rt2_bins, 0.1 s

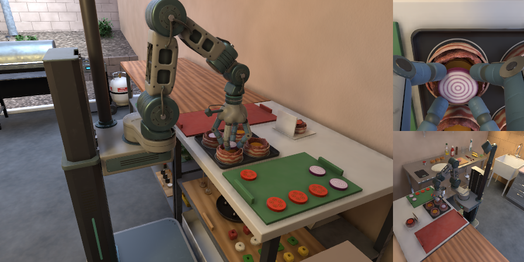R 353 -168 65, 0 0 -100, 70 71 0, 48, tips 0 -34 156, 33 0 157, 0 33 157, -33 0 157. Base. Camera -99 -903 527, 35 83 -44, 92 -39 1

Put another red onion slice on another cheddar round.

0 128 128 129 128 128 128 169 128 126 128 130 128 128 128 130 128 126 128 128 128 128 128
